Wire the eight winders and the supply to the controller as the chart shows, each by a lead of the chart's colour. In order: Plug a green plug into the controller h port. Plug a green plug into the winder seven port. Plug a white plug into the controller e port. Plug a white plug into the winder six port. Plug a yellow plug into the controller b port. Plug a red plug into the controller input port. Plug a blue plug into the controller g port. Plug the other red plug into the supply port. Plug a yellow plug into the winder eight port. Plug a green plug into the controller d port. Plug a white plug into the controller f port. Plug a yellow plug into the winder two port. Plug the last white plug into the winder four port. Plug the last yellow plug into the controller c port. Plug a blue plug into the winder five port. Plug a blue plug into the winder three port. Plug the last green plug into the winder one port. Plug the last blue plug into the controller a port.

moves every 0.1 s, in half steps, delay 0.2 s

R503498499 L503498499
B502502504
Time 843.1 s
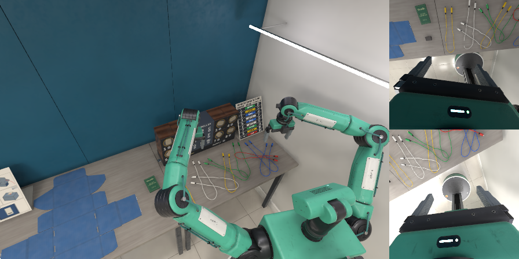C545 R612703435500600501598500520110e700665407 L501707420500600500598500520110e490669329

B506507514
R501500498 L501498498 B511515528
B516524542
B521531553
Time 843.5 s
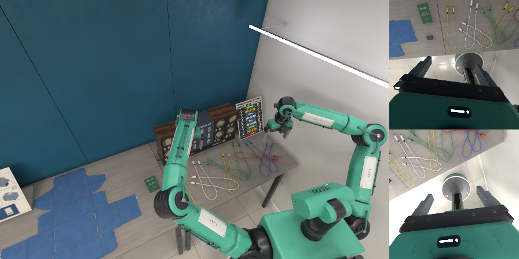C545 R605703437499600501597500524110e692665412 L496707416499600500597501524110e486669325

B525536564
B528540572
B529543576
B529544578
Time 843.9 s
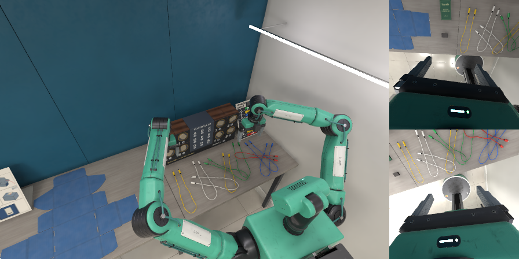C545 R566704437500600500591500541110e658665428 L462708398500600499591500541110e470669307

B529544577
B528541574
B526538568
B522532558
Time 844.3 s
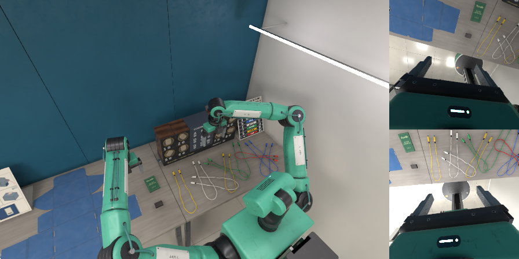C545 R519703428500600501580500560110e611665439 L426707367500600500580500560110e454669280

B518526546
B513518533
B507510519
hold
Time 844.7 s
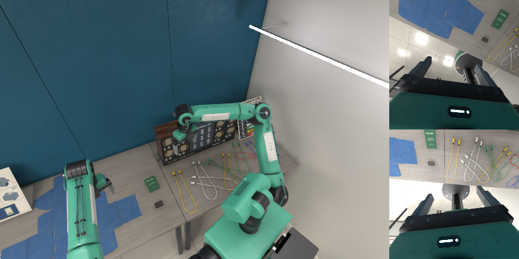C545 R491703417500600501571499570110e581665441 L407708344500600500571500570110e448669261

hold
hold
hold
hold
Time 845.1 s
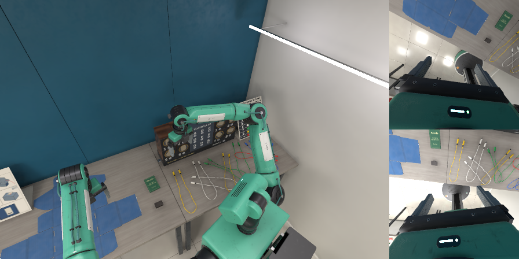C545 R490703417499600500570500571110e578665441 L407707342500600500570500571110e447669260

hold
hold
hold
hold
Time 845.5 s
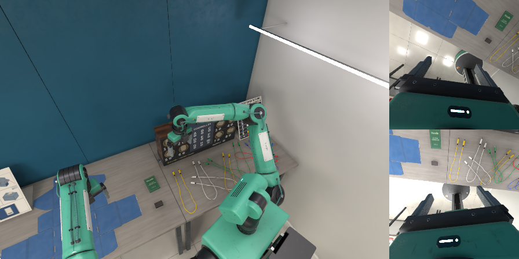C545 R489703416500600501570500571110e578665441 L406708342500600500570500571110e447669260

L503496499
L503494499
R503500499e496494505 L502490501e498490506
Re496490505 L504486501e496484505
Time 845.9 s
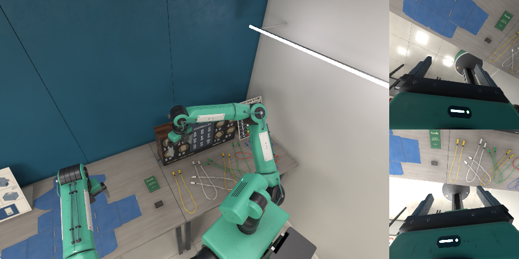C545 R489703416500600501570500571110e578665441 L406707342500600500570500571110e447669260

Re497488508 L504482499e496482505
Re497490508 L504480499e496484505
Re497488508 L503476499e498480506
R504500501e497486508 L504476501e498476506
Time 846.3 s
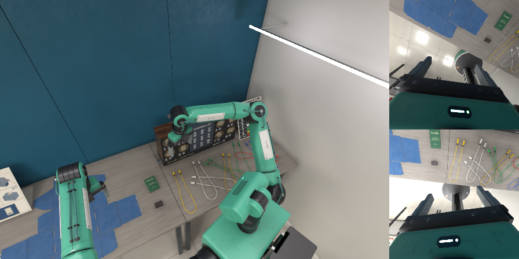C545 R489704416500600500570500571110e578663442 L406704342500600500570500571110e447665260

Re497482508 L504472499e498474506
Re497480509 L504470499e498472506
Re497478509 L503466499e498468506
Re496478511 L504464501e498466506
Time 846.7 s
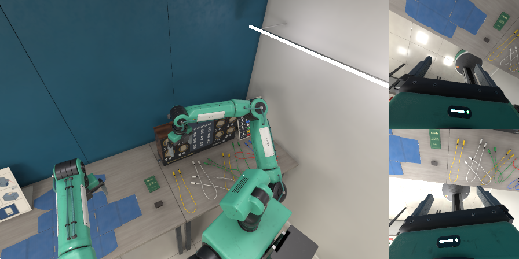C545 R489704416500600501570500571110e578659444 L406699342500600500570500571110e447660260

Re494476511 L504462501e498464506
Re494474511 L504460499e496462505
Re494472511 L504458499e496460505
Re493472513 L504456499e498458506
